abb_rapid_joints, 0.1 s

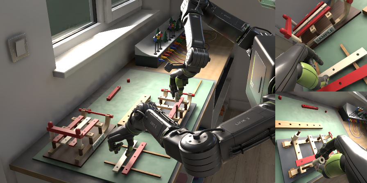R joints 120 18 -114 124 -86 98 -20, 367 -117 179, 1 0 -100, 48 -88 1, 9, tips 15 35 124, 24 57 126, 6 59 125, -10 43 56, -22 42 51. L joints 77 35 -92 95 48 -58 57, 559 101 48, 0 0 -100, -97 26 0, 16, tips 15 -25 124, 15 -69 126, 7 -43 74, -10 -40 66, -22 -40 59. Torso joints 335. Base. Camera 367 988 763, 13 -88 -46, -99 -13 -2
T_ROB_R: MoveAbsJ [120.5,17.5,-114.4,124.5,-85.8,98.0,-19.9], vmax, fine, tool0;
T_ROB_R: g_MoveTo 8.5;
T_ROB_R: Set_thumb [15.2,34.7,123.9];
T_ROB_R: Set_index [24.2,56.9,125.7];
T_ROB_R: Set_middle [6.0,59.4,125.4];
T_ROB_R: Set_ring [-10.0,42.5,56.0];
T_ROB_R: Set_little [-21.8,41.5,50.7];
T_ROB_L: MoveAbsJ [77.2,35.3,-92.3,95.4,47.6,-57.5,57.4], vmax, fine, tool0;
T_ROB_L: g_MoveTo 16.2;
T_ROB_L: Set_thumb [14.9,-24.9,124.1];
T_ROB_L: Set_index [15.0,-68.9,125.7];
T_ROB_L: Set_middle [6.6,-43.3,74.3];
T_ROB_L: Set_ring [-9.8,-40.0,65.8];
T_ROB_L: Set_little [-21.8,-39.6,59.0];
Set_torso [334.7];
Set_base [0.0,0.0,0.0];

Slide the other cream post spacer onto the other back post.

T_ROB_R: MoveAbsJ [120.0,15.7,-114.0,123.7,-85.5,97.4,-19.4], vmax, fine, tool0;
T_ROB_R: g_MoveTo 0.0;
T_ROB_R: Set_thumb [16.0,46.0,120.6];
T_ROB_R: Set_index [22.8,51.1,123.8];
T_ROB_R: Set_middle [5.7,53.5,123.1];
T_ROB_R: Set_ring [-10.3,41.9,56.3];
T_ROB_R: Set_little [-21.4,41.5,50.6];
T_ROB_L: Set_thumb [14.7,-24.7,124.1];
T_ROB_L: Set_index [14.8,-67.8,125.6];
T_ROB_L: Set_middle [6.1,-43.5,74.0];
T_ROB_L: Set_ring [-9.8,-39.9,65.8];
T_ROB_L: Set_little [-21.7,-39.6,59.1];
Set_base [0.0,-0.1,0.0];
